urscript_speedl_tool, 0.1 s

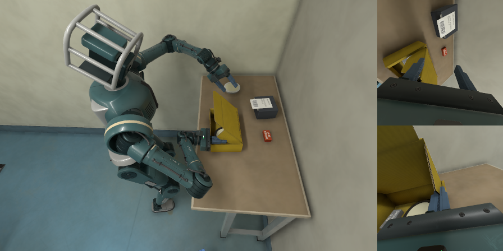R 118 872 560, 99 12 -4, -4 1 -100, 2. L 163 740 808, 61 72 -32, 60 -69 -40, 75. Base. Camera 965, -6 79 61, 100 7 0

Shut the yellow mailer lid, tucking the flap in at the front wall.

speedl(in_tool([0.000, 0.000, 0.000, 0.00, 0.00, 0.00]), a=5) # right
rq_move(255) # right
speedl(in_tool([-0.130, 0.081, -0.021, 0.41, -0.06, -0.49]), a=5) # left
rq_move(82) # left
set_base([0.000, 0.000, 0.00])
